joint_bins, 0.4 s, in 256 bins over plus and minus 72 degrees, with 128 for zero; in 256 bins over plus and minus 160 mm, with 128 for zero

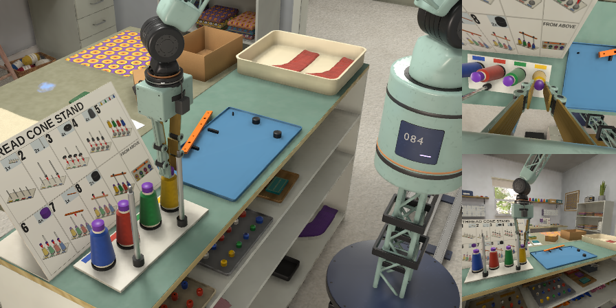R joints 39 48 98 0 34 -127, 661 -513 147, 0 0 -100, -100 5 0, 26. Torso joints 277. Base. Camera 1592 202 931, -73 -42 -54, -50 87 1

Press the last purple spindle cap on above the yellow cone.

128 128 128 127 128 129 60 128 128 128 128
